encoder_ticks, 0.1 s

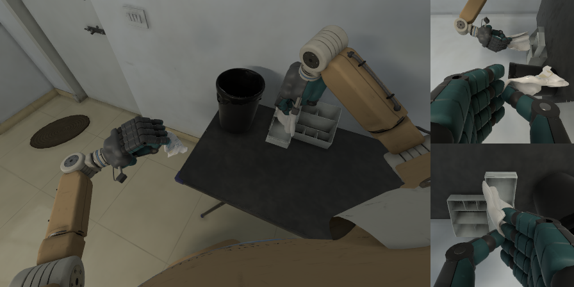R joints 12 52 118 35 -107 -26, 479 -476 1027, 31 -29 -91, 71 71 1, 0, tips 0 -9 179, 43 8 184, 14 8 184, -14 8 184, -43 8 184. L joints 21 8 65 106 -85 -95, 524 9 991, 6 -99 12, -2 -12 -99, 0, tips 0 11 179, 43 -7 184, 14 -7 184, -14 -6 183, -43 -6 183. Torso joints 599. Camera 88 -28 1488, 55 -20 -81, -35 -94 0
2187,2634,3394,2449,829,1751,0,0,-9,179,43,8,184,14,8,184,-14,8,184,-43,8,184,2284,2142,2786,3255,1086,970,0,0,11,179,43,-7,184,14,-7,184,-14,-6,183,-43,-6,183,599

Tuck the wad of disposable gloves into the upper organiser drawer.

2187,2635,3394,2449,829,1751,0,0,15,165,43,-5,178,14,-5,178,-14,-5,178,-43,-5,178,2284,2142,2786,3256,1086,970,0,0,-14,166,43,5,178,14,5,178,-14,5,178,-43,5,178,599
